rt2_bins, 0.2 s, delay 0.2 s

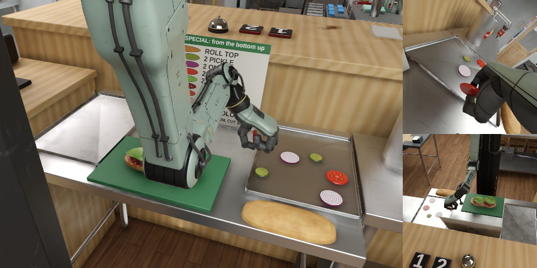R 575 120 43, 0 0 -100, 54 -84 0, 0, tips 22 41 129, 25 63 131, 8 53 85, -13 49 75. Base. Camera -118 -299 609, 61 58 -54, 70 -71 4

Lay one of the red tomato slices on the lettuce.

0 126 130 137 128 128 149 255 128 128 128 128 128 128 128 128 128 128 128 128 128 128 128
